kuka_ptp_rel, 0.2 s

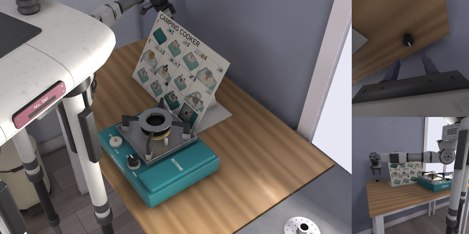R joints -39 87 83 48 85 76 35, 958 127 87, 25 -23 -94, 68 74 0, 56. Torso joints 599. Base. Camera -370 -759 1089, 60 39 -70, 54 -84 -1

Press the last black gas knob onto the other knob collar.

PTP_REL {A1 0.22, A2 -2.09, A3 0.46, A4 -0.83, A5 0.19, A6 -1.57, A7 4.22}
